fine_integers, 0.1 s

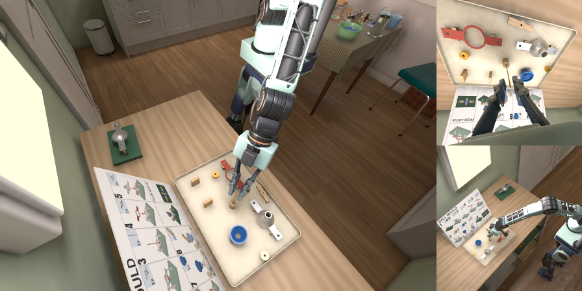R 501 458 126, 38 18 -91, -43 90 0, 20. Base. Camera 698 635 695, -33 -49 -80, -85 53 3
50140,45829,12641,-6021,26507,1306,1998,0,0,0

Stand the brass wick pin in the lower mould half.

50324,45957,12042,-6033,26486,1329,2000,-8,4,1
